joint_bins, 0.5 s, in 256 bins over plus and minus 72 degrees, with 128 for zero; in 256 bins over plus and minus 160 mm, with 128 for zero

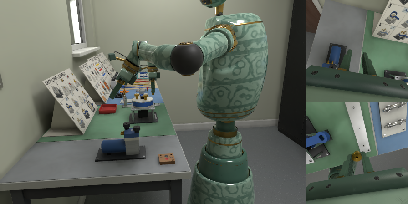R joints 64 43 -69 111 108 -119 -89, 432 -192 929, 0 0 -100, 20 -98 0, 24. L joints 71 73 -68 128 79 -95 -82, 477 347 1037, 56 13 -82, 24 -97 0, 28. Torso joints 358. Base. Camera 115 1210 1268, 21 -94 -28, -98 -21 -3

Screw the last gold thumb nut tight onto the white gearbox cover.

144 102 122 120 145 114 134 1 128 128 128 128 128 128 128 65 129 128 128 128
